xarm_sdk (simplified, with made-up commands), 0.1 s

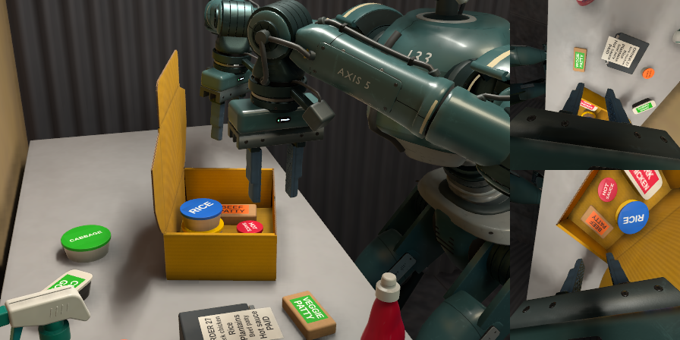R 391 -140 177, 7 -9 -99, 83 55 1, 41. L 449 234 229, 0 -6 -100, 100 -4 0, 40. Base. Camera 731 906 577, -33 -85 -40, -93 36 0
right.set_servo_cartesian([391.4, -140.0, 176.6, 179.4, 6.5, 123.4])
right.set_gripper_position(317)
left.set_servo_cartesian([448.8, 234.2, 229.5, 179.9, 3.4, 87.8])
left.set_gripper_position(309)
base.move(0.0, 0.0, 0.0)

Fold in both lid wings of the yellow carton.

right.set_servo_cartesian([391.5, -140.2, 176.5, 179.4, 6.5, 123.4])
left.set_servo_cartesian([448.9, 234.2, 229.3, 179.9, 3.4, 87.8])
base.move(-4.7, 23.7, -3.9)
